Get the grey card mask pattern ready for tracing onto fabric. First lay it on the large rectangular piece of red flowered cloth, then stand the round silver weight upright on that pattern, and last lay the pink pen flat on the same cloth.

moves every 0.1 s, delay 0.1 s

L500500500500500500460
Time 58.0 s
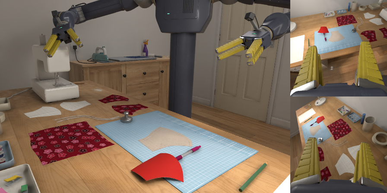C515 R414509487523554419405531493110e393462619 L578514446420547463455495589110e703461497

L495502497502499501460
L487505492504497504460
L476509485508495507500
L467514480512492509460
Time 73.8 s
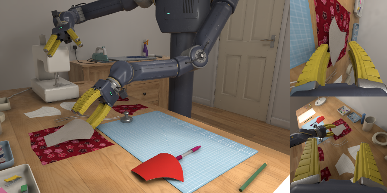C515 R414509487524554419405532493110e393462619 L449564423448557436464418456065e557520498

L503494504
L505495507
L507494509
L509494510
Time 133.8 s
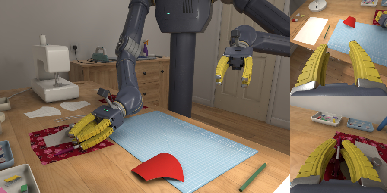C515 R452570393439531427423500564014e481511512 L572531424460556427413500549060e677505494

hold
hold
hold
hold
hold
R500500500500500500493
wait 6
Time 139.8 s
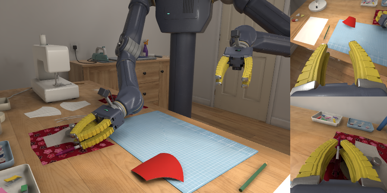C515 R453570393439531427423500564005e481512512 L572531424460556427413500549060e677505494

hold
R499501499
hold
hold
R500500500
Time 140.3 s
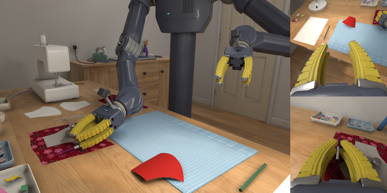C515 R452570392439531427423500564005e482511512 L572531424460556427413500548060e677505494

hold
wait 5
R500501500500500500509
hold
hold
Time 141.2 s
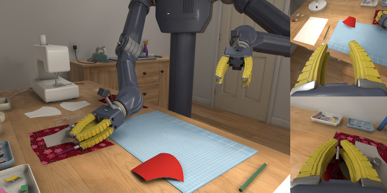C515 R452570392439531427423500564005e482511512 L572531424460556427413500549060e677505494

hold
hold
hold
hold
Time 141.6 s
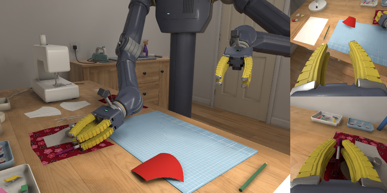C515 R452570393439531427423500564015e482511512 L572531424460556427413500549060e677505494

hold
hold
hold
hold
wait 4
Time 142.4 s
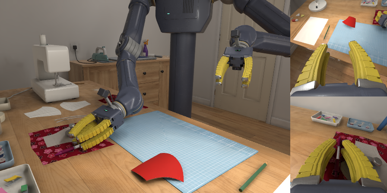C515 R452570392439531427423500564016e482511511 L572531424460556427413500549060e677505494

hold
R500500500500500500492
hold
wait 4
R500500500500500500497
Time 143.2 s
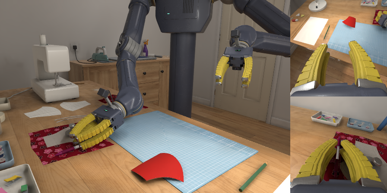C515 R452570393439531427423500564007e482511512 L572531424460556427413500549060e677505494

hold
hold
hold
R500503501500501500506
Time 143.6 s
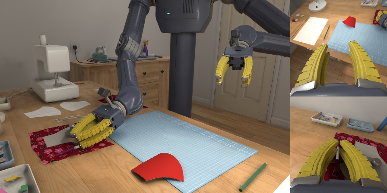C515 R452569392439531427423500564001e482511511 L572531424460556427413500549060e677505494

hold
hold
R500504501
R501504500
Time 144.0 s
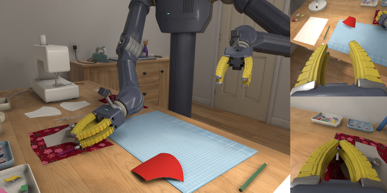C515 R453569392438530428424500565000e482511511 L572531424460556427413500549060e677505494

hold
hold
R498501501
hold
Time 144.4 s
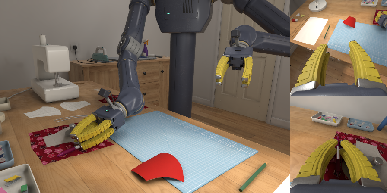C515 R453570392438531428424500565006e483510511 L572531424460556427413500549060e677505494

hold
hold
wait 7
R500499500
R501498500
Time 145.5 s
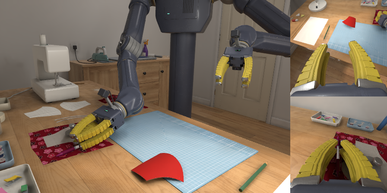C515 R452570392438531428424500565006e483511511 L572531424460556427413500549060e677505494

hold
hold
R500501500
hold
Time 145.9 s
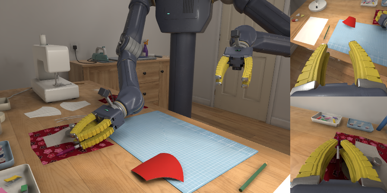C515 R453570392438531428424500565006e483511511 L572531424460556427413500549060e677505494

R500501500
hold
hold
hold
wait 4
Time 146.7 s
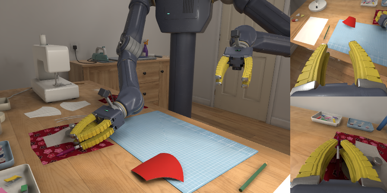C515 R453570392438531428424500565006e483511511 L572531424460556427413500549060e677505494

hold
R500500500500500500511
hold
hold
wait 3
